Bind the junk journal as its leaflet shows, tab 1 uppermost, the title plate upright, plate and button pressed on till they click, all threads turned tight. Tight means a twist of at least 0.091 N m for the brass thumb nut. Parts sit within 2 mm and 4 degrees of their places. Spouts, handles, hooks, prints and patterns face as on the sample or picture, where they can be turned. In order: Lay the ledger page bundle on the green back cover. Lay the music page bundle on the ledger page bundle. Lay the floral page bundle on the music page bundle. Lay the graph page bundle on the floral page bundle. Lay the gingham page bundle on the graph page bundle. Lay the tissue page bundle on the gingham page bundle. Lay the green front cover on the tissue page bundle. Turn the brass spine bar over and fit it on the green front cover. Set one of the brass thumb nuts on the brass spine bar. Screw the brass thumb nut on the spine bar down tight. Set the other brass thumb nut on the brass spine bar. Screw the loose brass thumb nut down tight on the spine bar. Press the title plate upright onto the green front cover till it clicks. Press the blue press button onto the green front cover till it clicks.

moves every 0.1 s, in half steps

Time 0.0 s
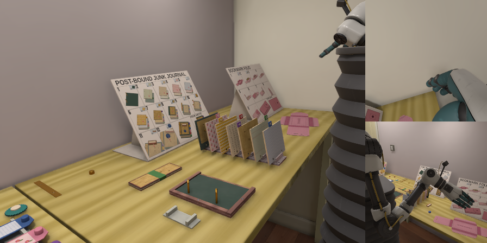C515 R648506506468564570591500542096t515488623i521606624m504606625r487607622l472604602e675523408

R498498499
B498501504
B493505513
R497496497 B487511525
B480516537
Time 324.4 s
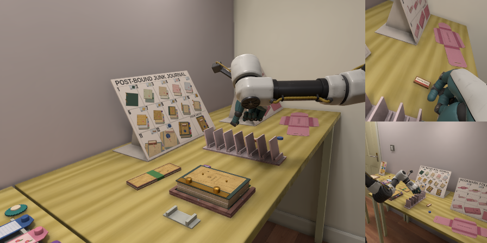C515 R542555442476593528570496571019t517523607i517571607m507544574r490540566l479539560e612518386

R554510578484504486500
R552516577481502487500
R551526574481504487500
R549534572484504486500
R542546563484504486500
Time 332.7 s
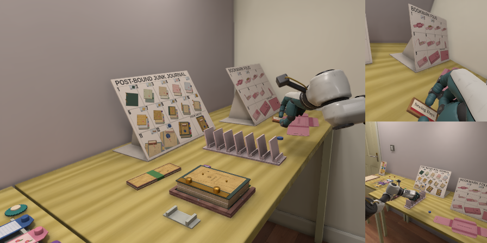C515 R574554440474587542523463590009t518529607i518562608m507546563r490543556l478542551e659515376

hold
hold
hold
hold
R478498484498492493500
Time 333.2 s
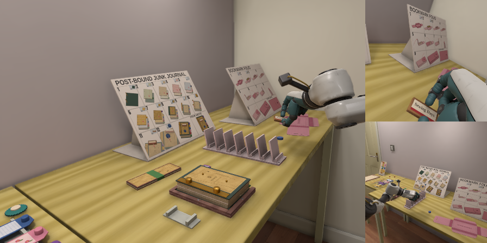C515 R575553440474587542523463590009t518529607i518562608m507546563r490543556l478542551e660515376

R456496468498482487500
R432496451496474482500
R416500442494472479500
R408502437494470479500
R406502434492468480500
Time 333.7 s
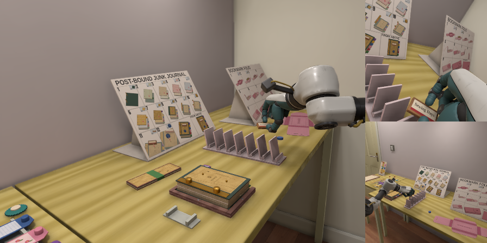C515 R556554426480592533496465594009t518529607i518562608m507546563r490543556l478542551e646524366

R406504434491466482500
R408506435491466482500
R408508435491466482500
R409508437491468482500
R408510437491466484500
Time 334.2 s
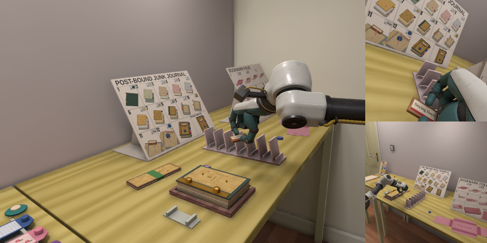C515 R533557410488597521464476590009t518529607i518562608m507546563r490543556l478542551e626527353

R410512435490466486500
R412516436489466488500
R414520437489466488500
R420522443489466488500
R430524451487466489500
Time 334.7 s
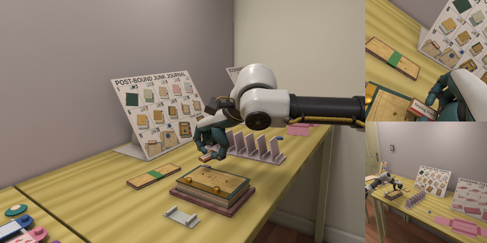C515 R512562395495599510439489578009t518529607i518562608m507546563r490543556l478542551e606521343

R454520467486466491500
R475514481488468492500
R490506492491478495500
R498504495
hold
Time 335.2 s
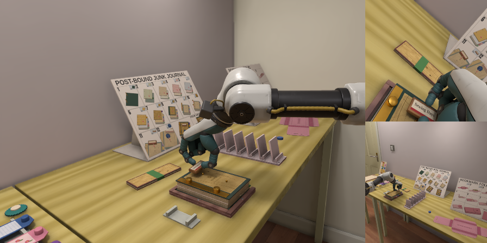C515 R505567390500600500423500563009t518529607i518562608m507546563r490543556l478542551e599516344

R501498496500500500500
hold
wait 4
R504496499
hold
hold
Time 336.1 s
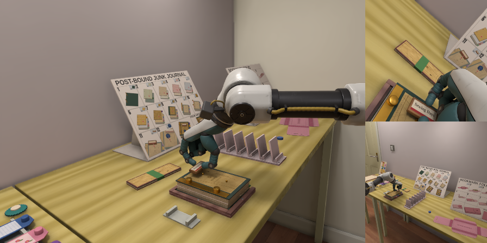C515 R506567390500600500423500563009t518529607i518562608m507546563r490543556l478542551e599517344

hold
R510500495492496510500
R518504491483494518500
R517506493487496514500
R508502496494498506500
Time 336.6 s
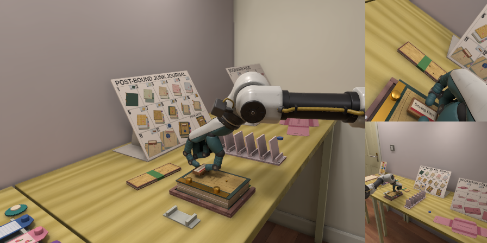C515 R508568389492599493421498561009t518529607i518562608m507546563r490543556l478542551e605520347

R501502496
R501502498t499508496i502491496
R501502498
R501500498
R503500499
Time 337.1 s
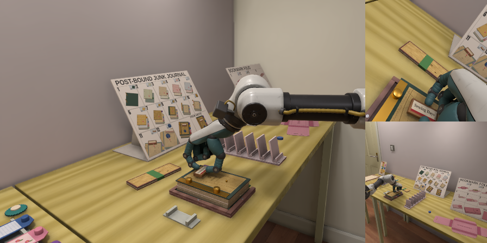C515 R507569389492599492421499561009t517530607i519562609m507546563r490543556l478542551e605520347

hold
hold
R501494498502510501500
R503490499504516501500
R501492496504514501500
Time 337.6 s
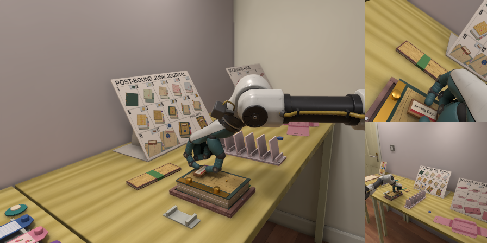C515 R508569389491599493423498564009t516530607i519562609m507546563r490543556l478542551e605520346

R501496496
hold
R503498499
R503500499
R503504499
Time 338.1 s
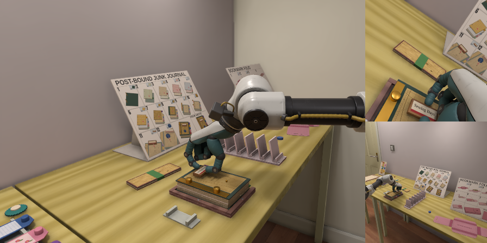C515 R508569389491599495426497567009t516530607i519563609m507546563r490543556l478542551e605520345

R501506498
R501510498
R503512499
R503516499t502507497
R503516497
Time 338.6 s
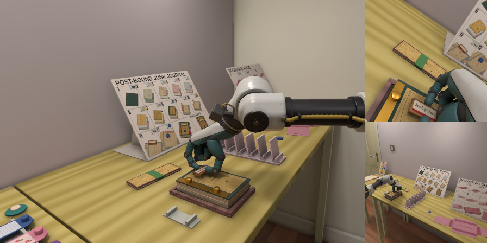C515 R507570389490599495426496567009t516530606i519563609m507546563r490543556l478542551e605520345

hold
R501510496
R501506496
R501502496
R504500495
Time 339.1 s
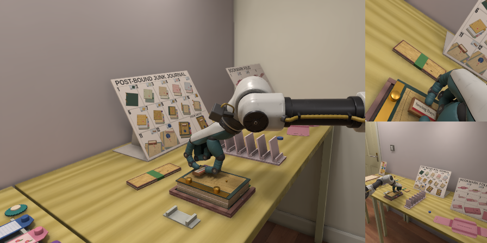C515 R507570389490599495426496567009t517530606i519563609m507546563r490543556l478542551e605520345

R504498495
hold
R501498496
hold
hold
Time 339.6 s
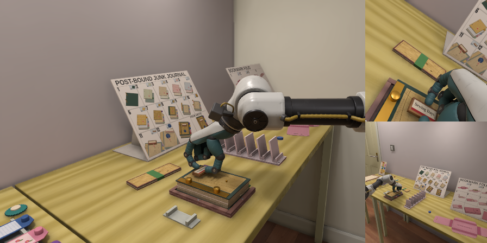C515 R507570389491599495426497567009t517530607i519563609m507546563r490543556l478542551e605520345

R502494494507498498500
R502492494512494496500
R504492495511496498500
hold
R503496497
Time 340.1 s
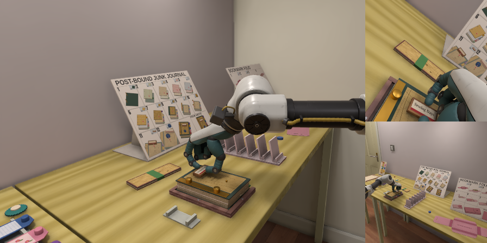C515 R508569389492600501425494565009t518530607i519562609m507546563r490543556l478542551e605521343

hold
hold
R503496499493498502500
R503496499489496502500
hold
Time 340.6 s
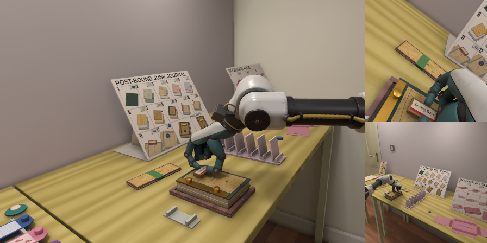C515 R508569389491600496424496564009t518530607i519562609m507546563r490543556l478542551e606521345

R503498499
R501500498
R501502496
hold
hold
hold
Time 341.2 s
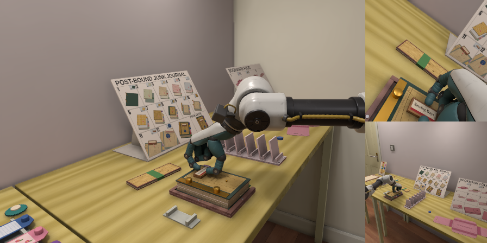C515 R508570389491600495423496564009t518530607i519563609m507546563r490543556l478542551e606521345

R503498499499498502500
Ri501490495
R502500501
R501502498
R501506498
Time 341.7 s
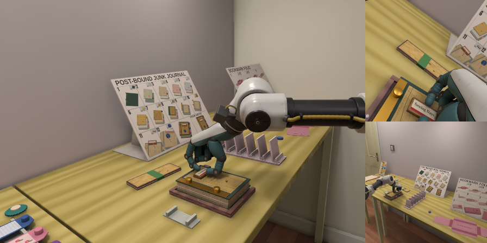C515 R508570389490599495423496564009t518530607i518563609m507546563r490543556l478542551e606521345

R501508498
R503508499
hold
R503506499
R503500499
R503496499
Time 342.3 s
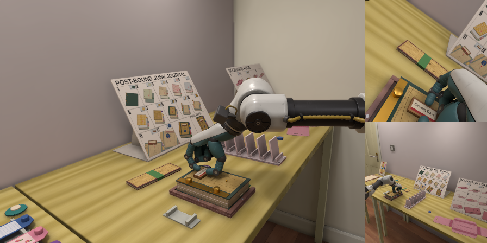C515 R508570389490599495423496564009t518530607i518562609m507546563r490543556l478542551e606521345

R503494499
R503492499
R503492499500500500500
R501492498
hold
hold
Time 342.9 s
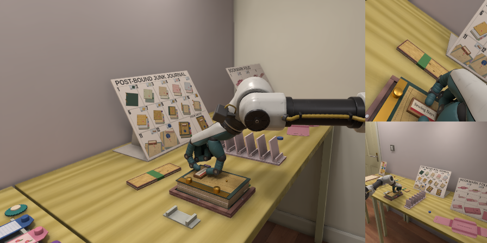C515 R508570389491599495423497564009t518530607i518562609m507546563r490543556l478542551e606521345

R501496498
R501498498
R501498498
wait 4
R501498498
hold
hold
R501496496
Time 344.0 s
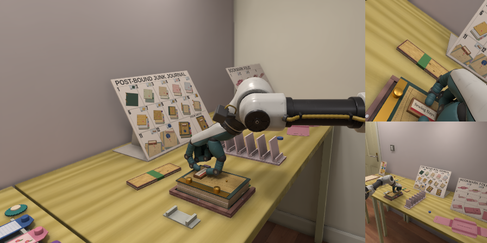C515 R508570389491599495423496564009t518530607i518562609m507546563r490543556l478542551e606521345

R501492496
R501490498
R501490498
hold
hold
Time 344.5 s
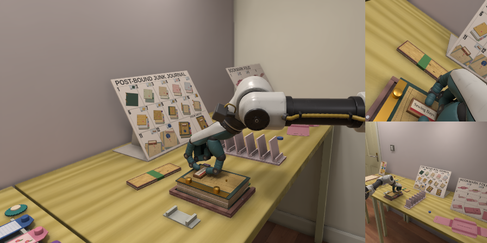C515 R508570389491599495423496564009t518530607i518562609m507546563r490543556l478542551e606521345

hold
R503498499
R503502499
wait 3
Rt500504498i500495497
Rt500500501i500499500
Rt500498500i500502500
